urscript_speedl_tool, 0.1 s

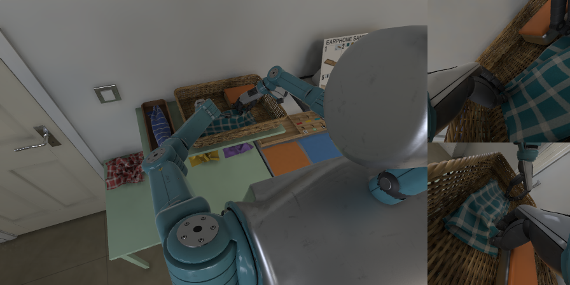R 185 724 706, -5 99 13, -98 -2 -20, 10, tips 15 34 125, 21 59 125, 4 58 125. L -12 723 650, -5 99 13, 28 14 -95, 10, tips 15 -34 124, 21 -58 125, 4 -60 125. Base. Camera 1095, 5 81 58, 100 -6 0

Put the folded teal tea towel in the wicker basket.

speedl(in_tool([-0.002, -0.011, 0.001, 0.00, 0.00, 0.00]), a=5) # right
rq_move(205) # right
set_thumb([-0.001, 0.016, -0.006]) # right
set_index([0.000, 0.000, 0.000]) # right
set_middle([0.000, 0.000, 0.000]) # right
speedl(in_tool([0.000, -0.015, 0.000, 0.00, 0.00, 0.00]), a=5) # left
rq_move(208) # left
set_thumb([0.000, 0.000, 0.000]) # left
set_index([-0.001, -0.015, -0.001]) # left
set_middle([0.000, 0.000, 0.000]) # left
set_base([0.000, 0.000, 0.00])
